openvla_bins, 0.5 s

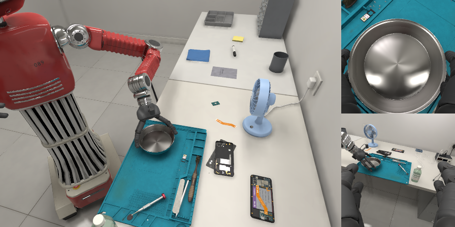R -503 33 552, 98 18 9, -3 58 -82, 126, tips 18 -74 147, 18 74 147, -18 74 147, -18 -74 147. L -61 105 861, 27 95 13, -92 29 -26, 126, tips 19 82 141, 18 -83 141, -18 -82 140, -18 81 143. Camera 701, -3 -72 -69

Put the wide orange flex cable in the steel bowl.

128 128 128 128 128 128 255 128 128 128 128 128 128 128 128 128 128 128 128 128 113 113 128 128 128 255 127 141 119 128 115 121 128 116 121 128 145 117
